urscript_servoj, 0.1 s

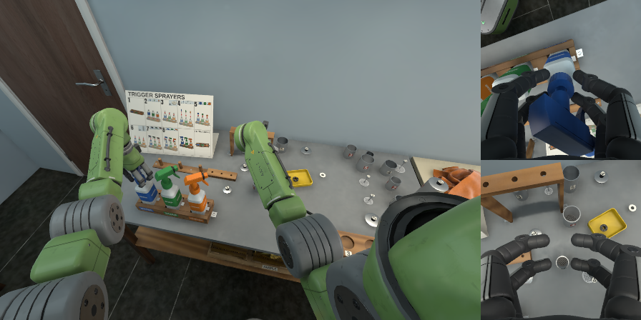R joints 4 -16 97 17 133 84 -72, 620 -326 201, 42 -40 -82, -69 -72 0, 25, tips 18 -21 131, 18 20 131, -18 21 131, -18 -21 131. L joints -6 59 2 36 41 -120 -95, 697 129 171, 0 0 -100, 80 60 0, 30, tips 18 23 146, 18 -23 147, -18 -23 147, -18 23 146. Torso joints 767. Base. Head -22 48. Camera 108 -30 813, 62 -25 -74, -37 -93 0
servoj([0.0650, -0.2786, 1.6916, 0.2991, 2.3149, 1.4725, -1.2579]) # right
rq_move(205) # right
set_thumb([0.018, -0.021, 0.131]) # right
set_index([0.018, 0.020, 0.131]) # right
set_middle([-0.018, 0.021, 0.131]) # right
set_ring([-0.018, -0.021, 0.131]) # right
servoj([-0.1106, 1.0381, 0.0405, 0.6236, 0.7167, -2.1019, -1.6642]) # left
rq_move(194) # left
set_thumb([0.018, 0.023, 0.146]) # left
set_index([0.018, -0.023, 0.147]) # left
set_middle([-0.018, -0.023, 0.147]) # left
set_ring([-0.018, 0.023, 0.146]) # left
set_torso([0.767])
set_base([0.000, 0.000, 0.0000])
set_head([-0.3815, 0.8348])

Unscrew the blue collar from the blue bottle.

set_index([0.018, 0.020, 0.130]) # right
set_ring([-0.018, -0.020, 0.131]) # right
servoj([-0.1123, 1.0403, 0.0393, 0.6212, 0.7154, -2.1006, -1.6676]) # left
set_thumb([0.019, 0.023, 0.146]) # left
